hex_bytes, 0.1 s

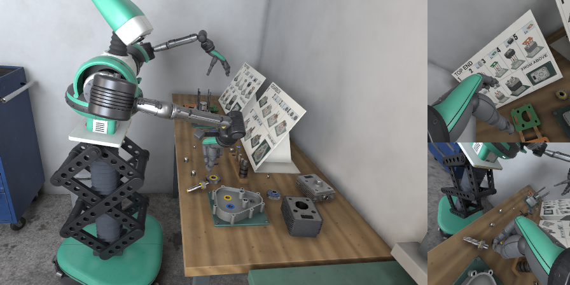R 29 486 828, 0 100 1, -44 -1 90, 0, tips 15 40 124, 17 51 125, 7 44 71, -10 40 63, -21 39 57. L 58 349 1645, 0 100 -1, -97 0 -25, 96, tips 15 12 123, 21 -106 124, 4 -106 125, -13 -107 122, -28 -104 102. Base. Camera 574, 4 43 90, 100 -10 0

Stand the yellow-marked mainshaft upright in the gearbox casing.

8597FD80A8017897E2FFF8007A980C7F485F81B80080081C8008008007FC80180C800800800800800800000800800800800800800800800800800800800800800800800800800
